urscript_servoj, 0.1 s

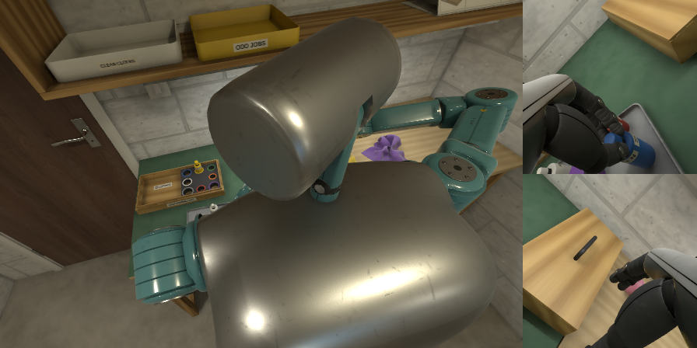R joints 98 65 -107 134 -137 69 -99, 430 -240 1004, 0 0 -100, 100 0 0, 96, tips 15 -12 123, 21 106 124, 4 106 125. L joints 25 19 -59 122 -5 -97 60, 377 56 881, 0 0 -100, -100 0 0, 8, tips 15 -34 124, 22 -56 124, 4 -58 125. Torso joints 360. Base. Camera -124 124 1609, 65 -14 -75, -27 -96 -6
servoj([1.7082, 1.1264, -1.8705, 2.3390, -2.3872, 1.2070, -1.7285]) # right
rq_move(0) # right
set_thumb([0.015, -0.012, 0.123]) # right
set_index([0.021, 0.106, 0.124]) # right
set_middle([0.004, 0.106, 0.125]) # right
servoj([0.4419, 0.3282, -1.0299, 2.1215, -0.0876, -1.6990, 1.0496]) # left
rq_move(233) # left
set_thumb([0.015, -0.034, 0.124]) # left
set_index([0.022, -0.056, 0.124]) # left
set_middle([0.004, -0.058, 0.125]) # left
set_torso([0.360])
set_base([0.000, 0.000, 0.0000])

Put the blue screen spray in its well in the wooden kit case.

servoj([0.4526, 0.3213, -1.0213, 2.1428, -0.0783, -1.7307, 1.0393]) # left
rq_move(255) # left
set_thumb([0.017, -0.049, 0.119]) # left
set_index([0.021, -0.048, 0.121]) # left
set_middle([0.004, -0.052, 0.122]) # left
set_base([0.000, 0.000, -0.0001])
